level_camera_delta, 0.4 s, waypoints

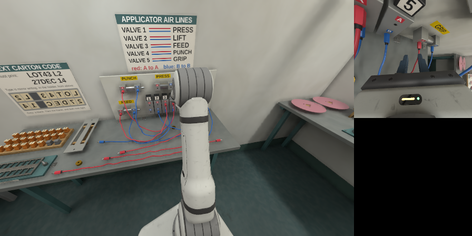R 89 457 759, 42 66 63, 70 -68 24, 25. Base. Head -29 37. Camera 601, 0 60 80, 100 0 0

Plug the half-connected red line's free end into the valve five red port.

R397478399486456518500 B500500500
